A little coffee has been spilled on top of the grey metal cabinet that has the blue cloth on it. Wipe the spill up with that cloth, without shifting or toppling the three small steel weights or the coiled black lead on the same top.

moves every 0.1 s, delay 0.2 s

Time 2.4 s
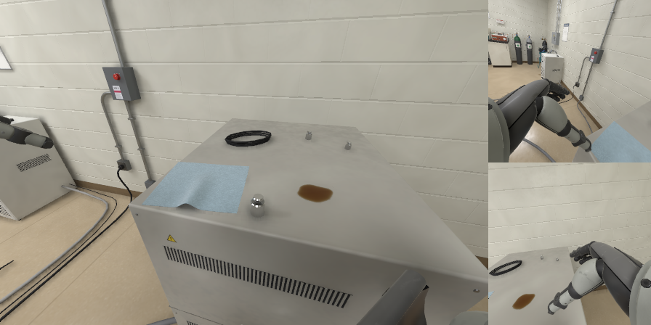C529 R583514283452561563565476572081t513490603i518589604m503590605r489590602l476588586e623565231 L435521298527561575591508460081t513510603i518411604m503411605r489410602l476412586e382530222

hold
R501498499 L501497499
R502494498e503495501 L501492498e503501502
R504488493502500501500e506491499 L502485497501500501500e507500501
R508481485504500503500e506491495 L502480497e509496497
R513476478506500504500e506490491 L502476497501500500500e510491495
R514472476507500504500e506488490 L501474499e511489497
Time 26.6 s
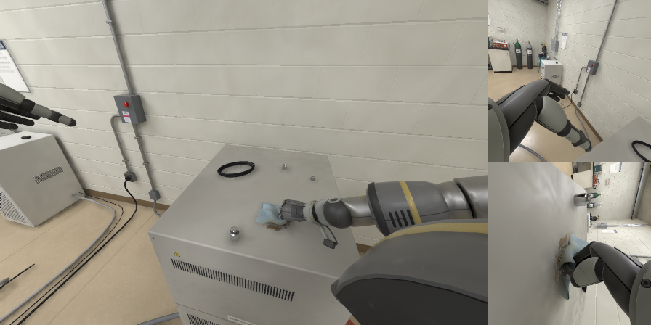C529 R539619360505575566401496512000t518545599i514554606m503544605r490543602l476544592e614542295 L420522323527561575591509460081t513510603i518411604m503411605r489410602l476412586e387555245

R503502499t497516490
R510502497t497519487i499476489m501492496
R517500494
R520500490i502476490
R519501486t497521485i499474489m500493496
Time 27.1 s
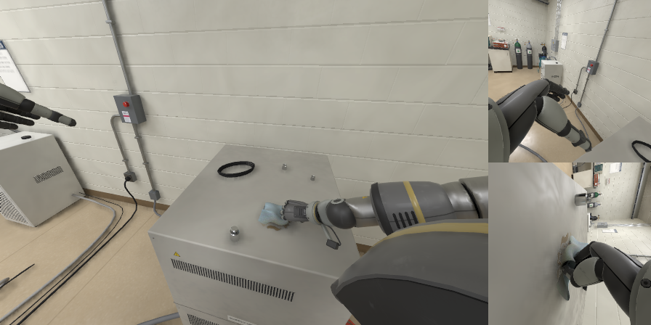C529 R541619359505575566401496513000t521546598i516553606m504542604r490543602l476544592e615541294 L420522323527561575591509460081t513510603i518411604m503411605r489410602l476412586e387555245

R512501482
R502502480i499474488e506500487 Le500501500
R490502482t497522485
R480501487l500499500
R473501493
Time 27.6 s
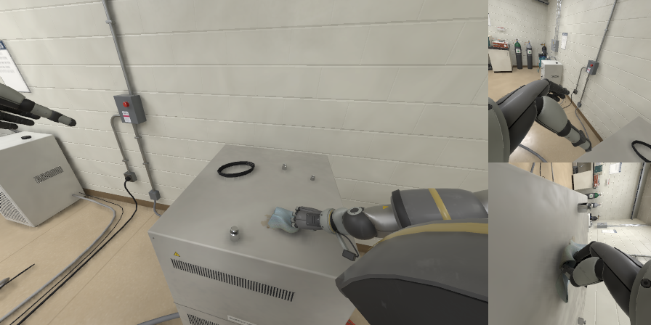C529 R547619351505575566401496513000t522546598i516553606m505541603r490543602l476544592e619538286 L420522323527561575591509460081t513510603i518411604m503411605r489410602l476412586e387555245

R471501499i501473488m499494497r500499500
R471501504
R473501510
R476501517r500499500
R486501521t497522484l501499500
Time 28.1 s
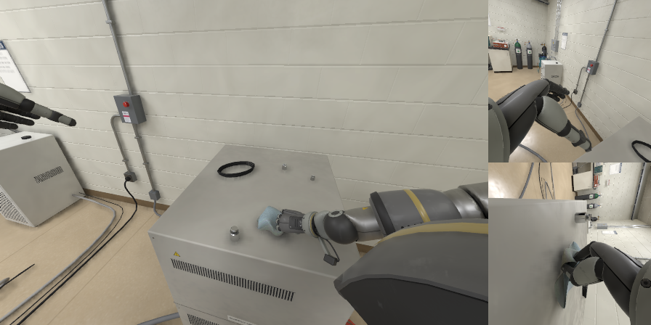C529 R533619350505575566401496513000t521547598i516554606m502540603r490542602l476543592e615542293 L420522323527561575591509460081t513510603i518411604m503411605r489410602l476412586e387555245

R503501523
R518501520
R529501512i501472488m502494497 L501500500
R534501503
R534501495
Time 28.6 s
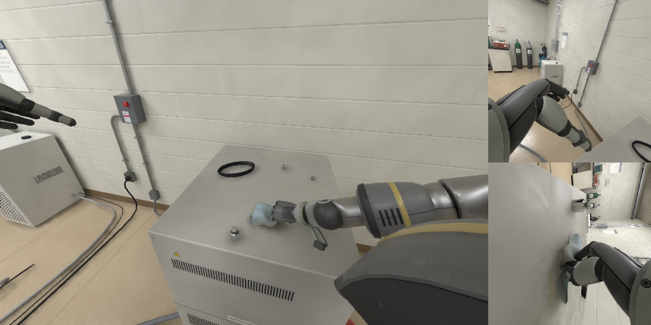C529 R533619359505575566401496512000t521547598i516554606m502539603r490541602l477542592e612545298 L420522323527561575591509460081t513510603i518411604m503411605r489410602l476412586e387555245

R530500487
R520500478
R505501475
R486501480
R472501489
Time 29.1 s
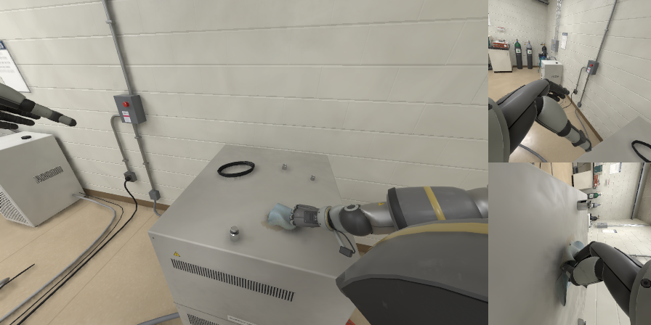C529 R547619353505575566401496513000t522547598i515554606m504538603r490541602l477542592e618539287 L420522323527561575591509460081t513510603i518411604m503411605r489410602l476412586e387555245

R465501498
R465501507
R469501516
R481501522
R501501525
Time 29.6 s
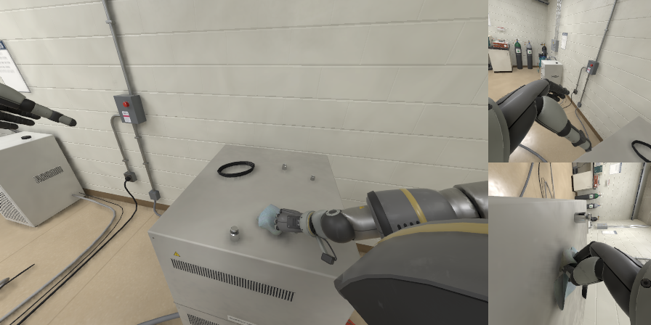C529 R532619351505575566401496513000t522547598i515554606m504538603r490541602l477542592e615543294 L420522323527561575591509460081t513510603i518411604m503411605r489410602l476412586e387555245

R520501522
R532500513m500495497
R537500502
R536501492r500499500
R528501484t496519488i501473489m501497498l500499500e514493473 Le500501500
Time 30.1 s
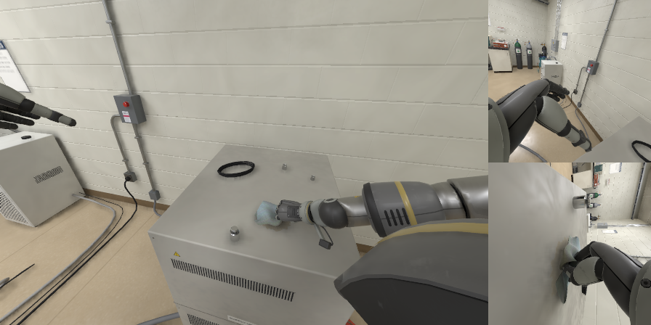C529 R537619360505575566401496513000t522548598i515554606m503538602r490541602l477542592e613543296 L420522323527561575591509460081t513510603i518411604m503411605r489410602l476412586e387555245

R514500477t497521484i501471487m501496497
R497500475
R480501482t496522484
R469499491
R468492499
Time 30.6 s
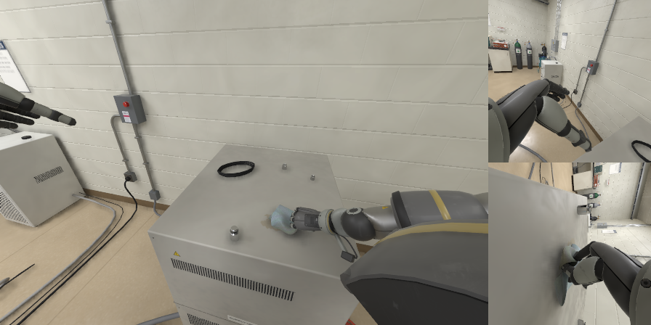C529 R545618350505575566401496513000t523548598i516555607m503537602r490540602l477541592e619539285 L420522323527561575591509460081t513510603i518411604m503411605r489410602l476412586e387555245

R474480504t496520485
R484464504t494514491i500475490m501498499
R491452503t493507496i500479493m501501500
R494448503t492504499i501481494m501501501
R491449504
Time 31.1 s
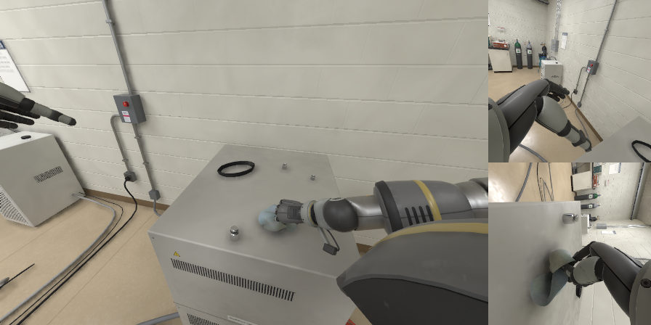C529 R533610350505575566401496513000t523548598i516555607m503537602r490540602l477541592e617540290 L420522323527561575591509460081t513510603i518411604m503411605r489410602l476412586e387555245

R484452506t492505498
R475458508501500500500
R464468511
R455478513501500500500
R449487515502500500500e464520550 Le500500501
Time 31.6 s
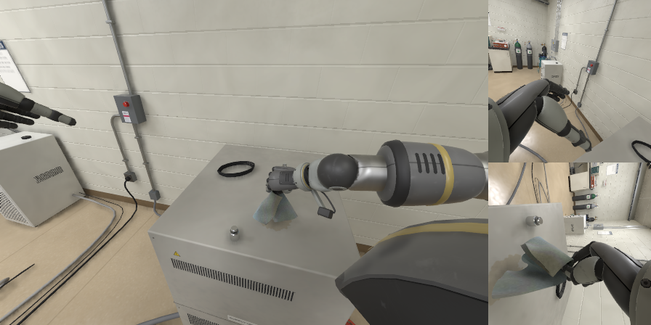C529 R523582353505574567401496512000t524547599i518554607m504540604r490540602l477541592e616537291 L420522323527561575591509460081t513510603i518411604m503411605r489410602l476412586e387555245

R448493515
R448494515502501500500
R452496512502501500500
R461496510
R474498507
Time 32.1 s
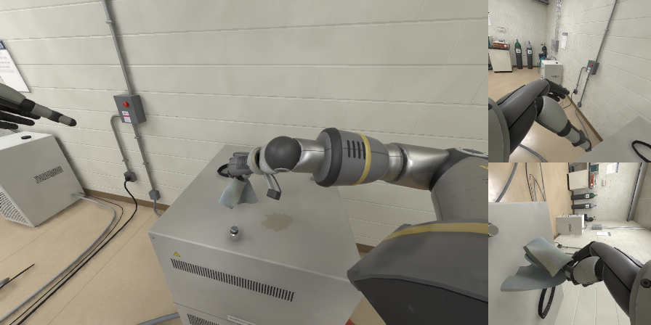C529 R496577361506573569401496513000t524547599i518554607m504540604r490540602l477541592e597547315 L420522323527561575591509460081t513510603i518411604m503411605r489410602l476412586e387555245

R488499503
hold
hold
hold
hold
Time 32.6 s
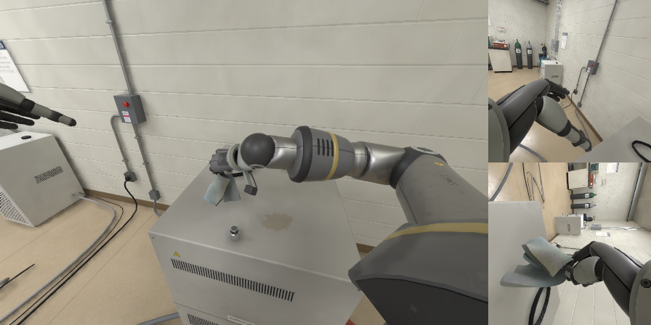C529 R487576363506572569401496513000t524547599i518554607m504540604r490540602l477541592e585550324 L420522323527561575591509460081t513510603i518411604m503411605r489410602l476412586e387555245

hold
hold
hold
hold
hold
